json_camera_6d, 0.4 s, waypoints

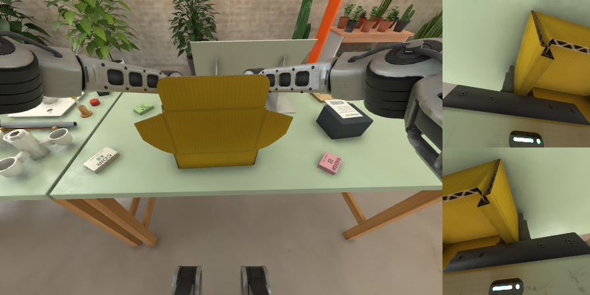R 97 -2 553, 2 87 49, 100 -5 4, 9. L -133 9 542, 1 87 48, 100 -4 4, 9. Base. Head 0 48. Camera 427, 0 -67 -74
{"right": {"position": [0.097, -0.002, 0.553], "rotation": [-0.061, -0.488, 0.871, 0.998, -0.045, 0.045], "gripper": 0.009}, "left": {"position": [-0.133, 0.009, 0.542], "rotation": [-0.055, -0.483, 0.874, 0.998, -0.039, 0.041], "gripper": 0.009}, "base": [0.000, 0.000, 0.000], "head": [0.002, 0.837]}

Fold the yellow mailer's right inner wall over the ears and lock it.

{"right": {"position": [0.099, 0.005, 0.557], "rotation": [-0.056, -0.464, 0.884, 0.998, -0.043, 0.041], "gripper": 0.004}, "left": {"position": [-0.132, 0.013, 0.545], "rotation": [-0.055, -0.462, 0.885, 0.998, -0.043, 0.040], "gripper": 0.007}, "base": [0.000, 0.000, 0.000], "head": [0.000, 0.837]}
